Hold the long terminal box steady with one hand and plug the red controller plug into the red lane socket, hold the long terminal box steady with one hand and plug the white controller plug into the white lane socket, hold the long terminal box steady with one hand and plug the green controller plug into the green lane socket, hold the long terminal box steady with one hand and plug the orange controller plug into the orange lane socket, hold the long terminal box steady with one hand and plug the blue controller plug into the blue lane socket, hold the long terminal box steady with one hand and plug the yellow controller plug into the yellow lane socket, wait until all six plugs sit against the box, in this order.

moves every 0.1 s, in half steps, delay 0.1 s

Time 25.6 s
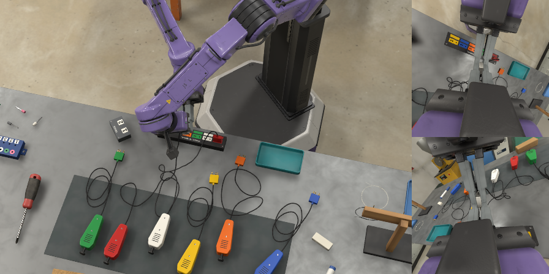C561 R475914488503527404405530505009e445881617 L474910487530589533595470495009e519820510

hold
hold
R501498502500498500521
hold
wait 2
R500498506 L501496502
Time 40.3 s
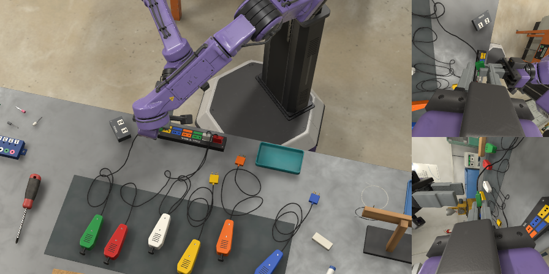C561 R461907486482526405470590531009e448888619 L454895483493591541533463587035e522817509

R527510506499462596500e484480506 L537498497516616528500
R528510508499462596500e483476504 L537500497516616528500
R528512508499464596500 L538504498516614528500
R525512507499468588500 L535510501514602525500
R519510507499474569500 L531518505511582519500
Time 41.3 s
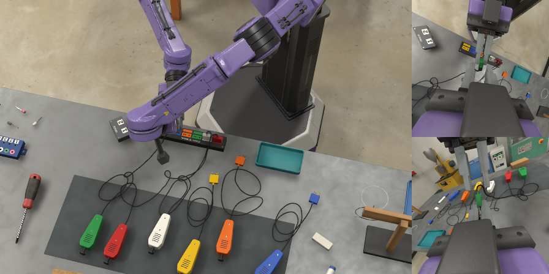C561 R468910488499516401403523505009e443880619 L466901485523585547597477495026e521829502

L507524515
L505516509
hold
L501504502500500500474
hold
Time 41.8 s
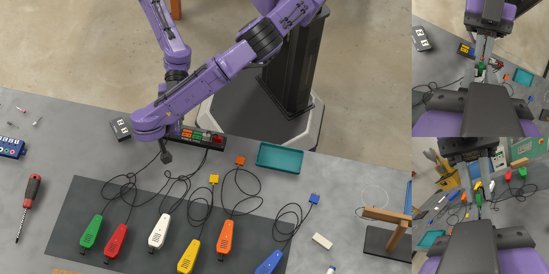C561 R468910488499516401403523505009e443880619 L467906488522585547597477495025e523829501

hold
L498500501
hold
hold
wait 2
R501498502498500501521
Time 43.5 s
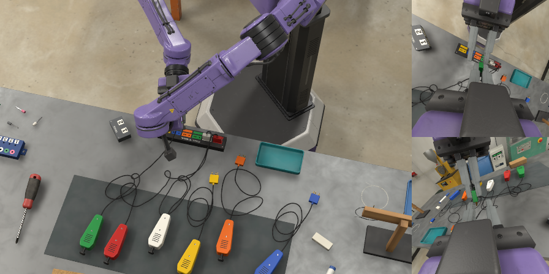C561 R469910494499516401403526505024e439879624 L470904490520586546597477500009e527824501

R454520569520540404500 L548528543464418492500
R452538555522544391489 L543538540461410492500
R454558532522548385500 L539546535458406491500
R462570512522548385500e512538508 L535552528458406491500
R473574497523546392500e523542493 L527552516457404493500
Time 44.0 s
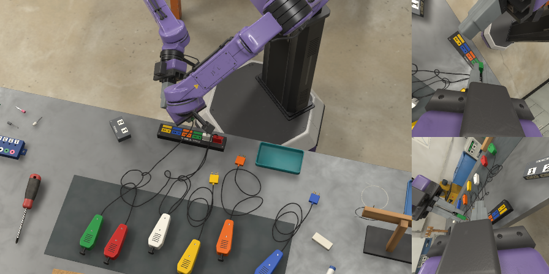C561 R460914507488533406442575534000e434882634 L479911498504595530580479556009e538808508

R485566489519538406500e525536486 L521548506458408491500
R494548487513526436500 L513538499465424493500
R496532490507514465500 L506526498475444495500
L503516497485466497500
R500506497
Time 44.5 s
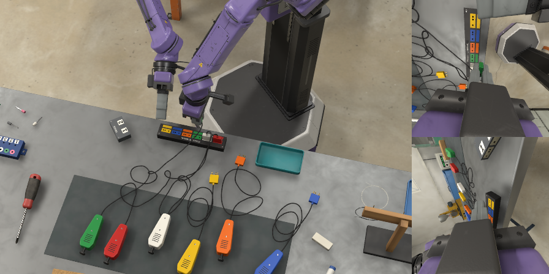C561 R456927505491551414503586551000e438888632 L483920500499600503532497595009e528799525

R502502499 L500502500
hold
hold
hold
hold
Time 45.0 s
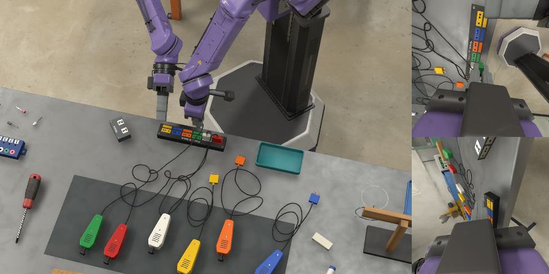C561 R456928505491551415505586551000e439889632 L484921500500600500525500597009e526799528

hold
hold
hold
hold
hold
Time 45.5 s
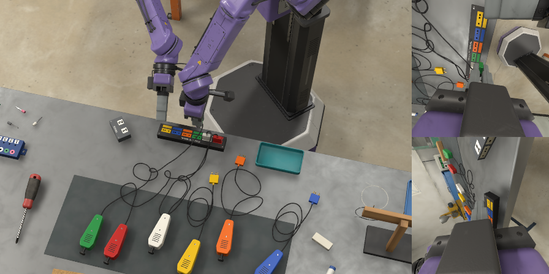C561 R456928505491551415505586551000e439889632 L483921500500600500525500597009e526799528

hold
hold
R500512494 L500512500
R499522490 L498524501
R499528490 L500536503
R498524491 L500540500
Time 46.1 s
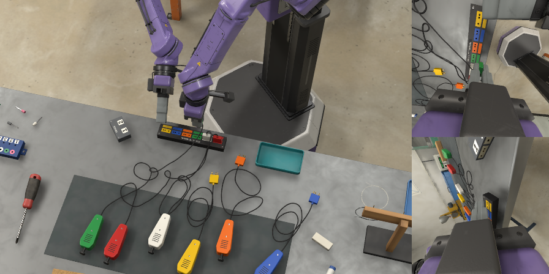C561 R456930504491551415505586551000e439889631 L483923500500600500525500597009e525800527

R499518496 L500532500
R500512500 L499524498
R501510502 L500514497
R501510502 L499508493
L497502484
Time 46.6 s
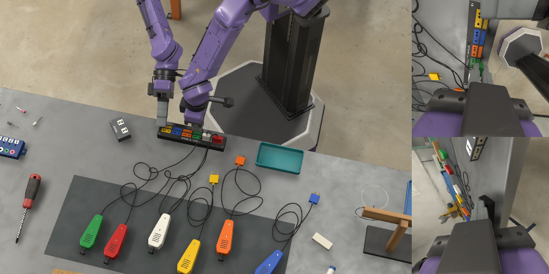C561 R456933503491551415505586551000e441891630 L483929500500600500525500597009e521803525

L494500478
L492500472
L494502471
L493500474
L496500480
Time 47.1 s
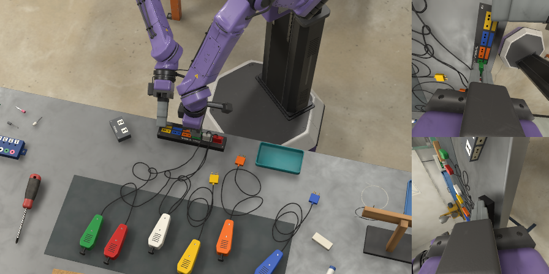C561 R456933503491551414505586551000e441891631 L482929496500600501525500597009e521805522

L496498490
L500496500
L502496509
L503498513
L504500510
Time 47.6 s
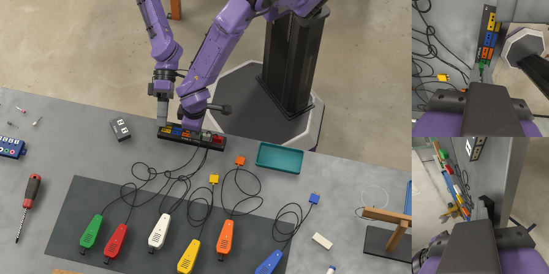C561 R456933503491551414505586551000e441891631 L482929494500600500525500597009e522805522

L502500506
hold
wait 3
L499502498
L499504498
L499506498
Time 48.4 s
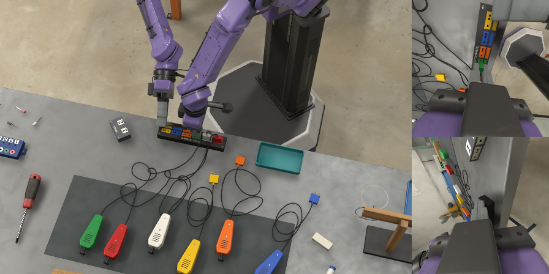C561 R456933503491551414505586551000e441891631 L482929495500600500525500597009e522805522

L500508500
L500512500
L500514500
L500516500
L500516500
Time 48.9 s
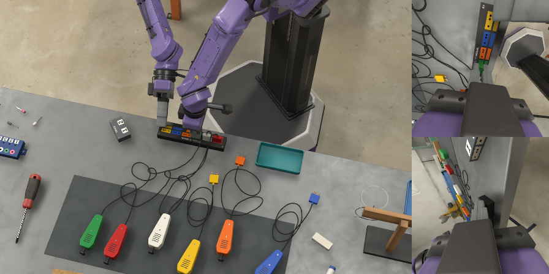C561 R456933503491551414505586551000e441891631 L482930495500600500525500597009e521806522

L500518500
L500520500
L500520500
L500520500
L500524500500500500500
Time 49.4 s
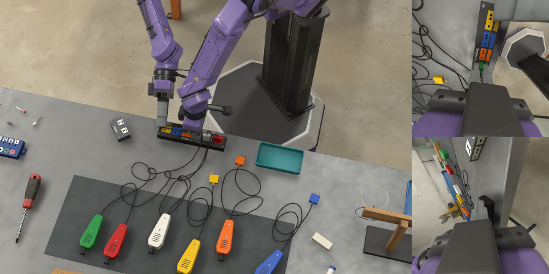C561 R456933503491551414505586550000e441891630 L482932495499600500525500597009e520807521

R497502497500500500500 L497502497
L499502498
hold
hold
hold
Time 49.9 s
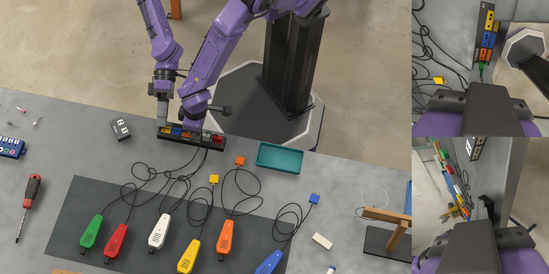C561 R456933503491550414505586550000e441892631 L482932495499600500525500597009e520807521

hold
L501502502502500499514
hold
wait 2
L500500500
L500490500
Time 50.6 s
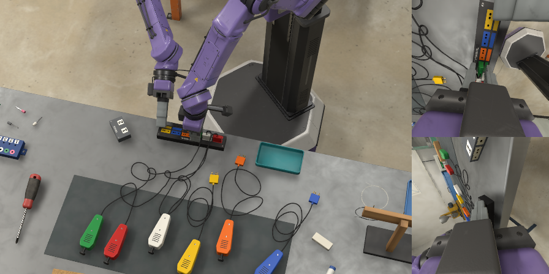C561 R456933503491551414505586550000e441891631 L482932495500600500525500597023e520807521

R500500500 L500476500
R504482507 L503448497
R511456519500500500514 L509424495500498500500
R529420530497492500507 L524408485500484500500
R548394537493482501503e461458531 L545408472500464500508
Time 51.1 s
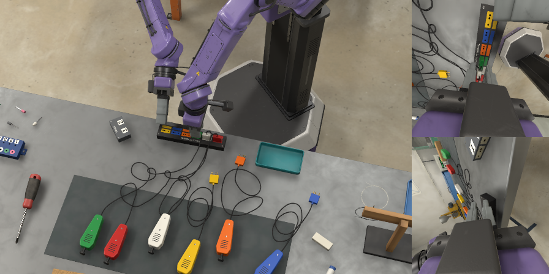C561 R457930505491551414505586550012e440890631 L483923495499600500524500597023e524803523

R567382537489472502500 L567430455500438500500
R580382534486464502511 L585458442500418500510
R578400525486464502500 L591494434502406499500
R567424519487466501500 L595520433502400499506
R545452512490474501500 L588546437502398499500
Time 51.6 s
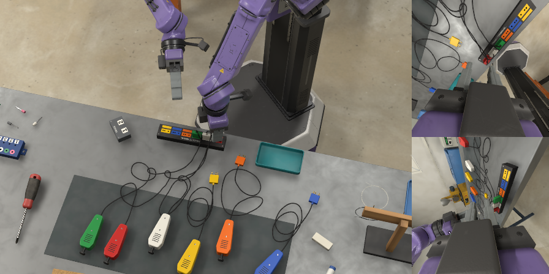C561 R471907512508543410494590543020e432880637 L498913484499600500475500597044e534795527

L579564445500398497500
L561574458500398497500
L542574472499400498500
L524562485499416498500
L512544492499436498500
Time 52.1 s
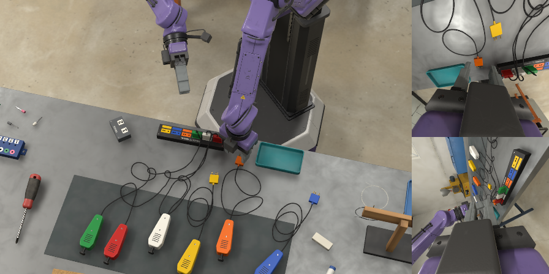C561 R475903513516540410490591539020e431877638 L511926475500600501416499555044e530801520

L505526496500460500500
hold
hold
hold
hold
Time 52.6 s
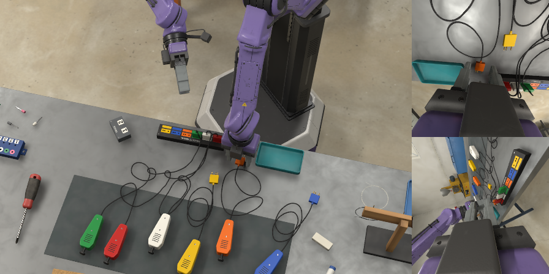C561 R475903513516540410490591539020e431877638 L512931474500600501406499533044e526805517

L497514500499502498491
L495530497499504498500
L495540497
L497542497498504501500
L499532498498504501500
L500522500
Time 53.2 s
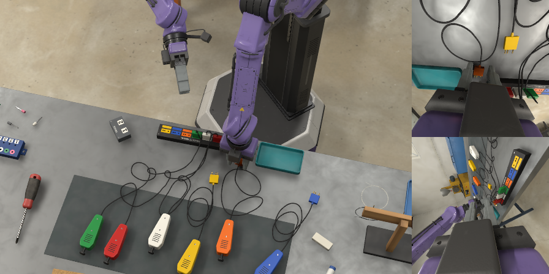C561 R475903513516540410490591539020e431877638 L512936473500600500406500535035e524809514

hold
hold
R500500500 L500502500
L500502500500500500465
hold
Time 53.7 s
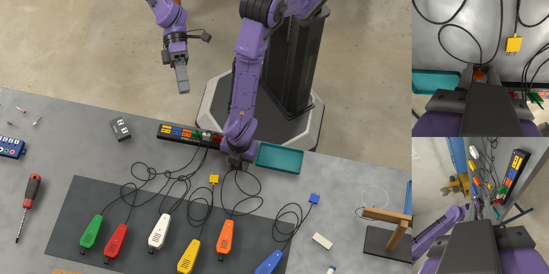C561 R475903513516540410490592539020e431877638 L512939473500600500407500537035e524811513

hold
hold
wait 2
R496502495 L494480502
R494504490498502501500 L484456503501504502500
R489508481497502503500 L455424510505520506500
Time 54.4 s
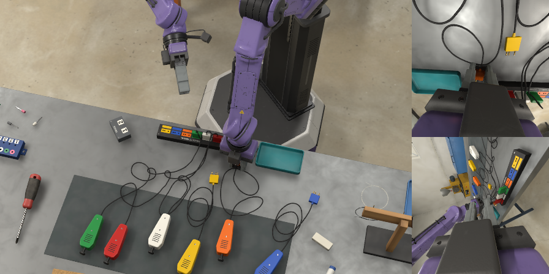C561 R474903512516540410490591539020e431877638 L511938473500600500407500537024e524810513

R486510475498504504500 L425404520510540512500
R485512471497504505500e514516480 L395400528516558518500e532462522
R487514466497504505500e517518477 L374408532520572523500e532480504
R490514464497504505500 L360422534522578526500
R490516461497504505500 L354434539522582526500
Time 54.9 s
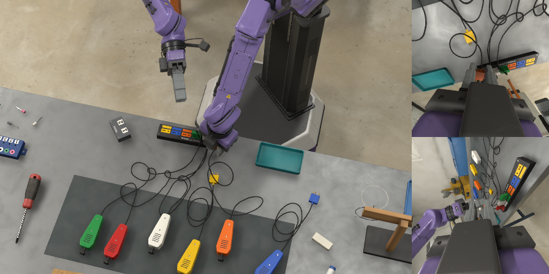C561 R472905507513539409489592538020e433879635 L496921478492599508421489561024e529802519

R493514461497504505500 L357450542522582526500
R495514464495504504500 L368464543521580527500
R498514464497504503500 L400484537518568524500
R500516463 L433500526514552519500
R501516459498502501500 L466508516510532512500
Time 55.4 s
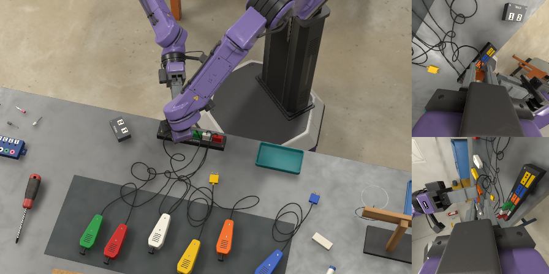C561 R471908499510537408487592536020e437882629 L468911486486595530470468590024e529809511

R505518456 L485506507
R504516459
R504514465
R502510475
R501506483
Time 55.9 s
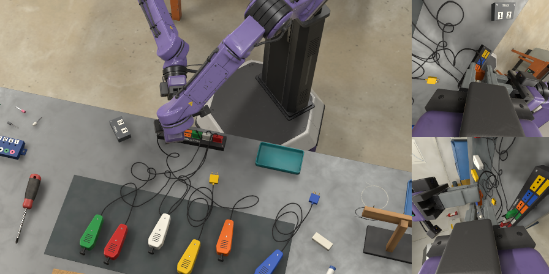C561 R471912490509537407486593535020e442882622 L464912488486592536484462591024e528813508

hold
R502500496500500500480
hold
hold
hold
L501500502500500500500
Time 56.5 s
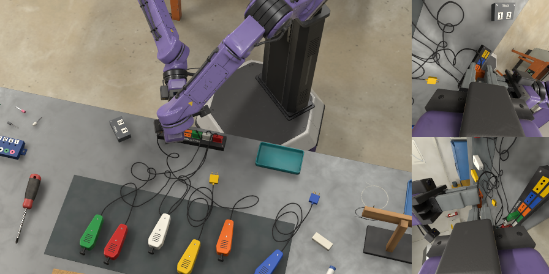C561 R471913488509537407487592536009e444882620 L464912488485592536484462591024e528813508

hold
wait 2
L500502503500500500515
L498502501500500500511
hold
hold
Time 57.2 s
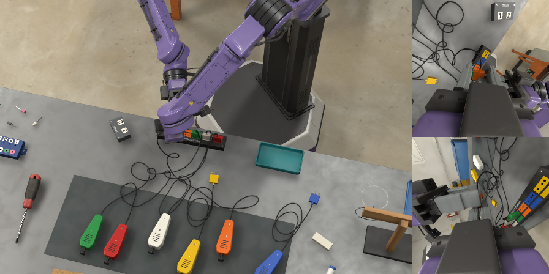C561 R472912488509537407486593535009e444882619 L464912488485592536484462591037e528813508

L503490497
L505476493
L507460486
L507450481
R498500501499498511500 L507450481500492494500
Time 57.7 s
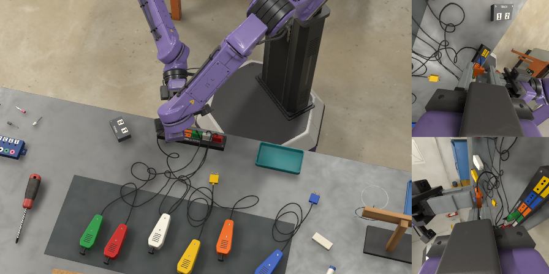C561 R472912488509537407486593535009e444882619 L464908486485592535484462591035e529812508

R497502503500498527500 L504456486498478486500
R494502502498494552500e502494496 L500466494495458473500
R493502504496492575500 L497476503492436457500
R491500505495490595500 L497480508489420448500
R491498505494490603500 L498484510488412444500
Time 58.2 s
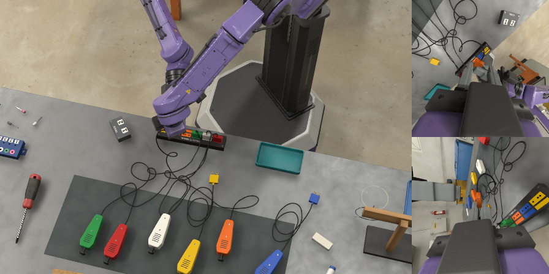C561 R471913489501537407457584533009e444881619 L465900484493595530455470584035e527808514

R491498505494490606500 L498486510487408442500
R493496504494490606500e504472483 L501488510489408441500
R495496504495490597500 L504496510490416445500
R494496505494492582500 L506504510492430454500
R497498503496496556500 L508518512494450468500
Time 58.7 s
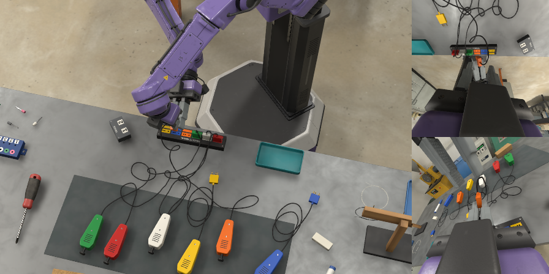C561 R469913490485528405411538526009e445875616 L465898486513596524410501544035e513810525

R498498501498498531500 L509534513
L512544514499488493491
L512544514
L509538511499500498500
L507528508
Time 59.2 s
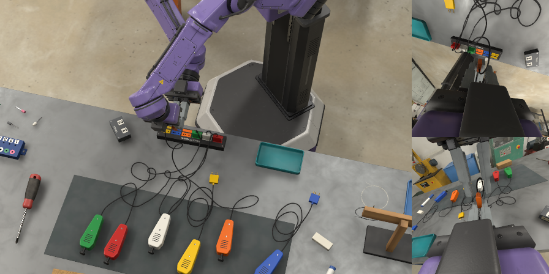C561 R468912490480522404404515523009e445872614 L467904489521594526404515523026e508814527

R500500500500500500500 L504518505
L503508503
L501502502500500500474
hold
hold
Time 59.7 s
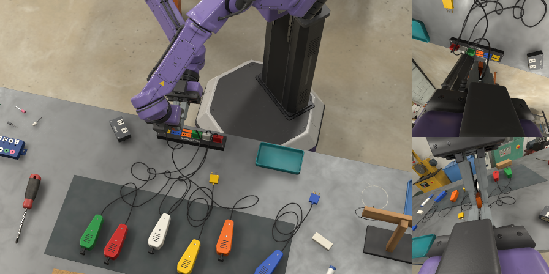C561 R468912490480522405404515524009e445872614 L468908490522594525404516524009e508814527

hold
hold
hold
R503500500500500500521
hold
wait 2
